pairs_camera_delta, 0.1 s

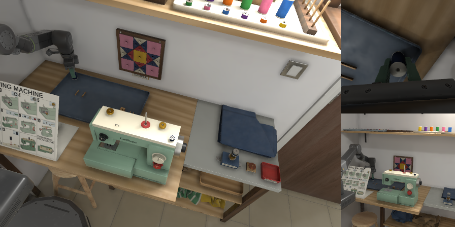R -562 -231 1213, -12 63 76, -27 -76 59, 29. Base. Camera 892, 12 -63 -77

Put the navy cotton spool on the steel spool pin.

position x=+1 y=-4 z=-5 rotation rx=+0.1 ry=+0.0 rz=+0.0 grip=-3
